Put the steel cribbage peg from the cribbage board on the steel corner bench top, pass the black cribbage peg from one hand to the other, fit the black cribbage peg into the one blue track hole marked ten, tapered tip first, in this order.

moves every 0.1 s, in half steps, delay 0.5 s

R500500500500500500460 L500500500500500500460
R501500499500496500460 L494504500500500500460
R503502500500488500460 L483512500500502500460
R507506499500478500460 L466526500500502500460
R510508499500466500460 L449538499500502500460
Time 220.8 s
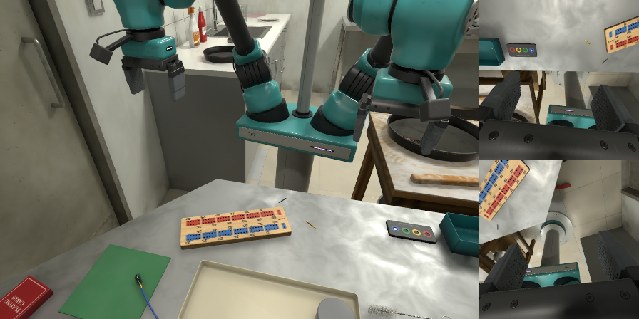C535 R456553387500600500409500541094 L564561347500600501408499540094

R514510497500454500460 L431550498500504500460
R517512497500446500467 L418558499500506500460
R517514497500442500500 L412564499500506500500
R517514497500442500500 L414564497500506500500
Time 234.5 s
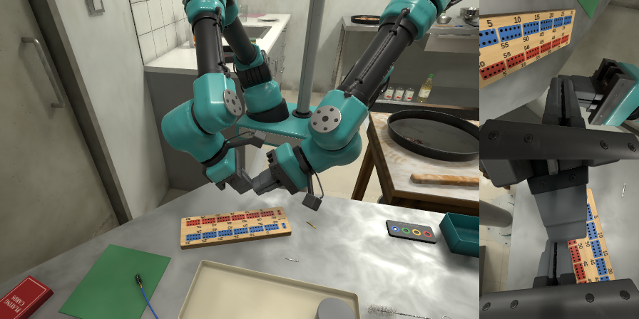C535 R504601365557582501503499400005 L508599362418557498443418498002

R456514484 L504498499499500499500
R440512470 L504500496499504493500
R426506455 L504504493497510483500
R420500447 L500508489495514474500
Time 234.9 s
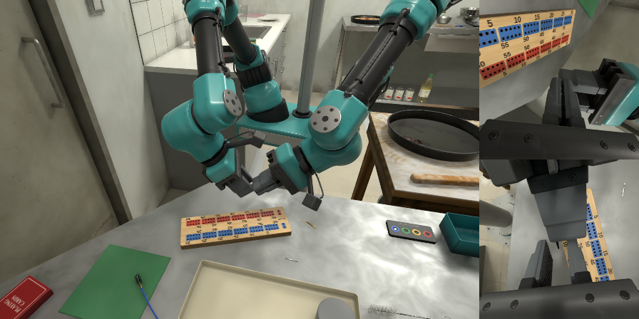C535 R503602365557582501503499400027 L508599362418557498443418498002

R420498444 L495512483492516469500
R434496452 L490516479491518465500
R452498465 L489518477491520462500
R473500481 L490518479489520460500
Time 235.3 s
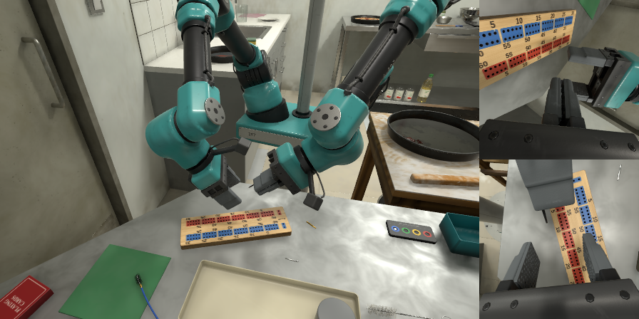C535 R494604361557582501503499400060 L509599362419559498441419499002

R489500491 L492518477488520462500
L493516479489518463500
L492516477491518462500
L492516477489520463500
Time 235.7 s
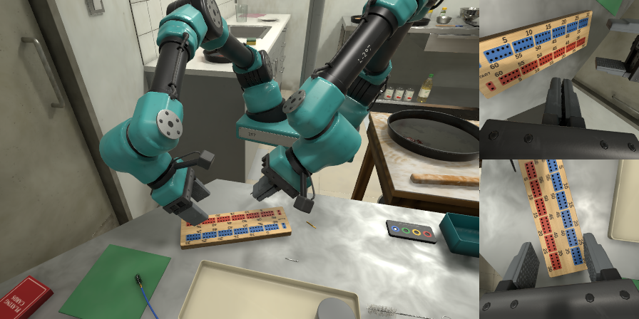C535 R478603350557582501503499400060 L508601358434575504426434511002

L493516479491520465500
L493516479491520465500
L493516479491518465500
L495520483492514472500
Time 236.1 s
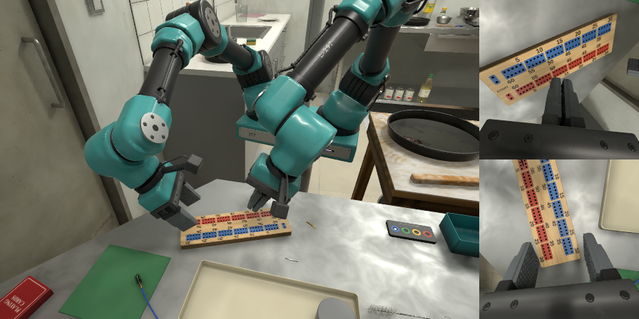C535 R474603348557582501503499400060 L507605354458590506414458528002

L497526489496510482500
L497524494499506490500
L499518499
L500512500
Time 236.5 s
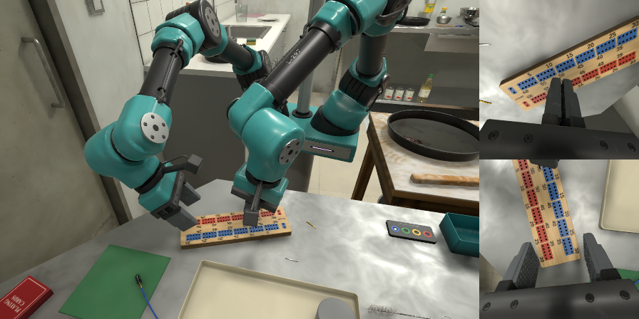C535 R474603348557582501503499400060 L505609349484599504411484543002

hold
hold
hold
L500502500
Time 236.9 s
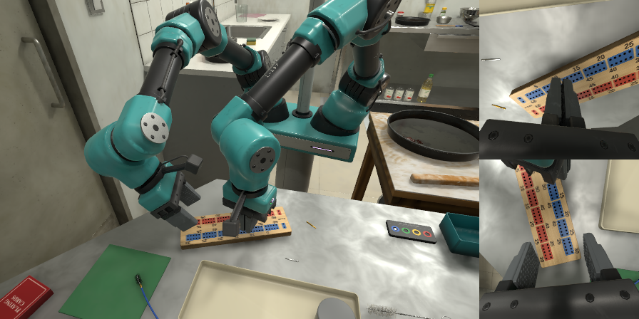C535 R474603348557582501503499400060 L504613346500600501414499551002

L499504501
L499506501
L500508500
hold
L500504500
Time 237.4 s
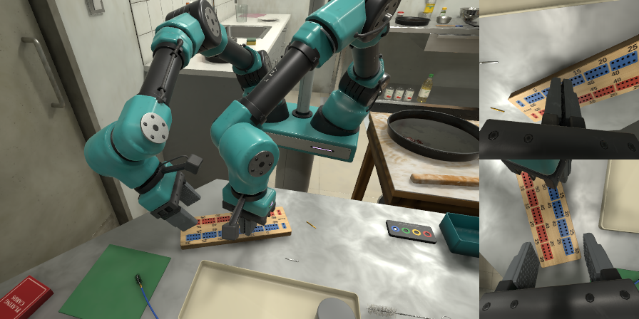C535 R474603348557582501503499400060 L504615346500600501414500551002

L500502500
L500502500
hold
hold
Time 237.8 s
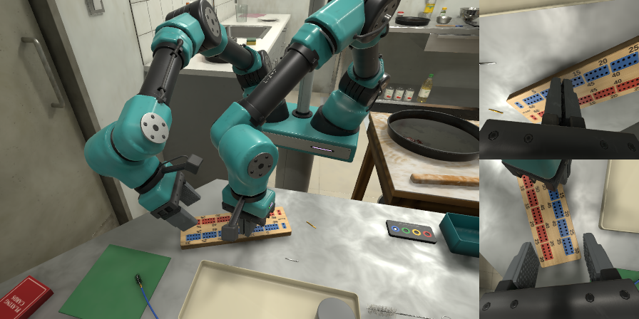C535 R474603348557582501503499400060 L504616347500600501414500551002

L500502500
L500504500
L500508500
L500510500
L500510500
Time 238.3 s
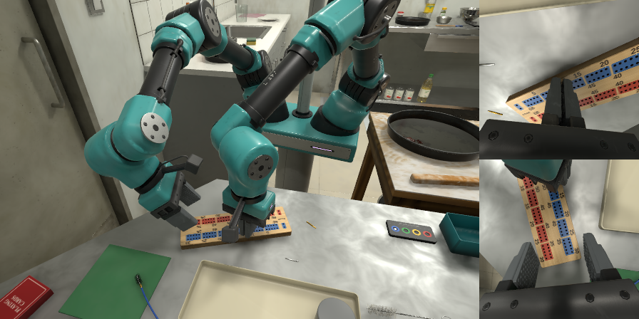C535 R474603348557582501503499400060 L504617347500600501414500551002

L500506500
hold
hold
L500506500500500500514
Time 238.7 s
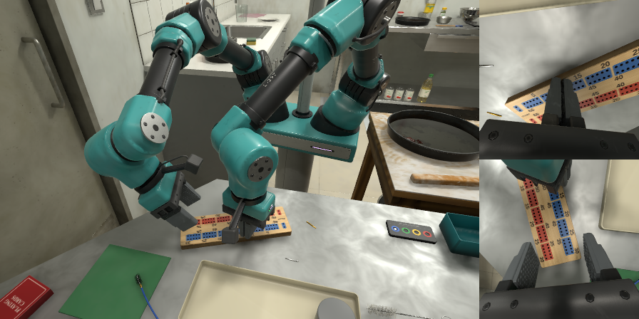C535 R474603348557582501503499400060 L504618347500600501414500551002

hold
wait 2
L500496500500500500540
L500490500500500500540
L500476500500500500536
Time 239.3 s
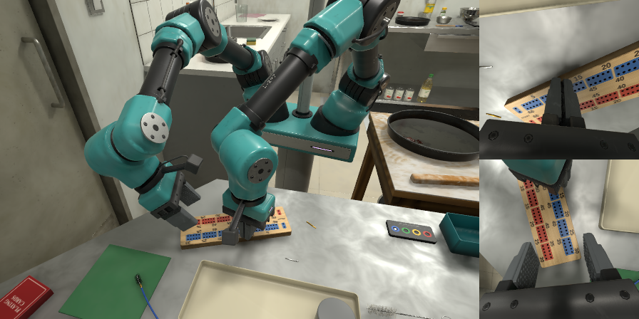C535 R474603348557582501503499400060 L504619347500600501414500551005

L500456500
L500438500
L500424500
L500428500
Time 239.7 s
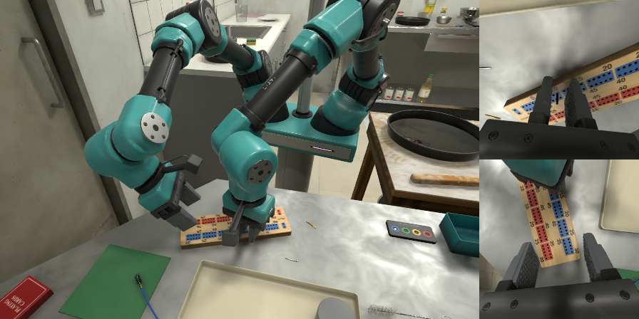C535 R474603348557582501503499400060 L504619347500600501414500551024

L500446500
L500470500
L500488500
L500498500
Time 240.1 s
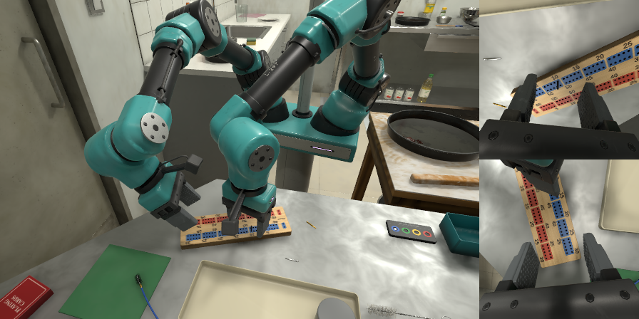C535 R474603348557582501503499400060 L504610347500600501414500551060

hold
hold
hold
hold
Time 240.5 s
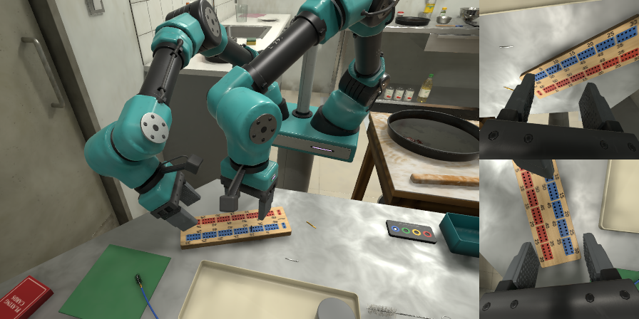C535 R474603348557582501503499400060 L504598347500600501414499551060

hold
hold
hold
hold
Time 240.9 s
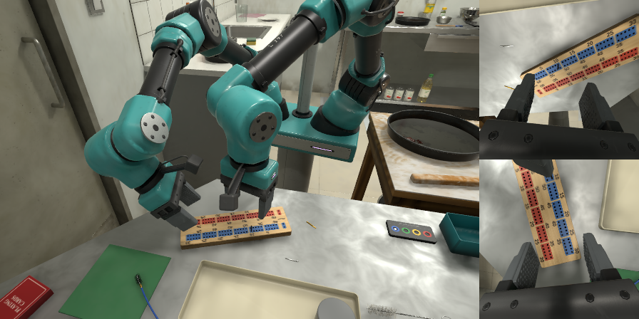C535 R474603348557582501503499400060 L504598347500600501414499551060

hold
hold
hold
hold
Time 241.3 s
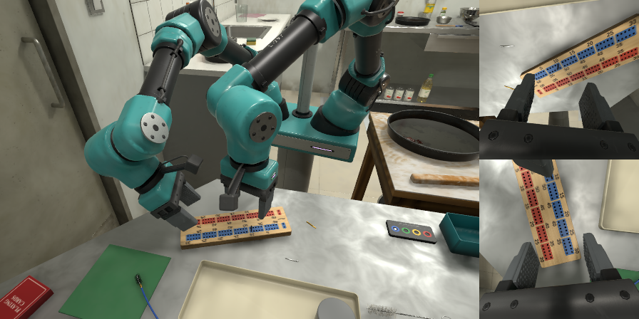C535 R474603348557582501503499400060 L504598347500600501414499551060

done
